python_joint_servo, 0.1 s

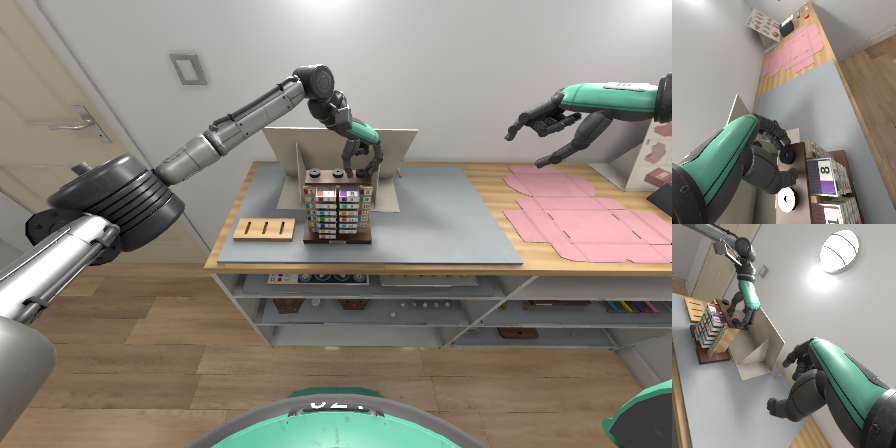R joints 24 102 -17 107 136 -42 -41, 474 -345 341, 28 22 -94, 72 60 35, 35, tips 15 12 124, 15 81 125, 7 44 74, -10 40 66, -21 39 60. L joints 79 13 -66 67 82 -69 -21, 567 -59 228, 0 1 -100, -36 93 1, 36, tips 15 -21 124, 24 -72 125, 6 -73 125, -10 -41 66, -22 -39 60. Torso joints 338. Base. Head 0 45. Camera 100 0 544, 68 0 -74, 0 -100 0
right.servo_j([0.422, 1.780, -0.291, 1.868, 2.369, -0.740, -0.724])
right.gripper.move(0.035)
right.move_thumb(0.015, 0.012, 0.124)
right.move_index(0.015, 0.081, 0.125)
right.move_middle(0.007, 0.044, 0.074)
right.move_ring(-0.010, 0.040, 0.066)
right.move_little(-0.021, 0.039, 0.060)
left.servo_j([1.382, 0.233, -1.144, 1.168, 1.426, -1.212, -0.373])
left.gripper.move(0.036)
left.move_thumb(0.015, -0.021, 0.124)
left.move_index(0.024, -0.072, 0.125)
left.move_middle(0.006, -0.073, 0.125)
left.move_ring(-0.010, -0.041, 0.066)
left.move_little(-0.022, -0.039, 0.060)
torso.move(0.338)
base.move(0.000, 0.000, 0.000)
head.move(0.001, 0.785)

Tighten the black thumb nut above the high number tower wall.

right.servo_j([0.423, 1.780, -0.292, 1.866, 2.369, -0.741, -0.726])
right.move_index(0.015, 0.082, 0.125)
right.move_ring(-0.010, 0.040, 0.065)
left.servo_j([1.390, 0.291, -1.219, 1.364, 1.149, -1.174, 0.235])
left.move_index(0.024, -0.073, 0.125)
left.move_middle(0.006, -0.072, 0.125)
left.move_little(-0.021, -0.039, 0.060)
